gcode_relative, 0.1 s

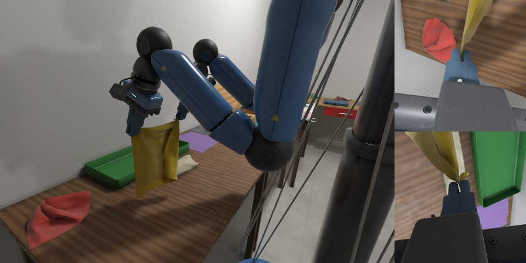R 419 64 277, 38 0 -92, 92 0 38, 3. L 418 276 277, 37 0 -93, -93 0 -37, 2. Base. Camera -2 626 456, 50 -80 -32, -84 -54 4

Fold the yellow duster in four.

T1 G91 G1 X0.0 Y0.0 Z0.0 A0.0 B0.0 C0.0 S3.3
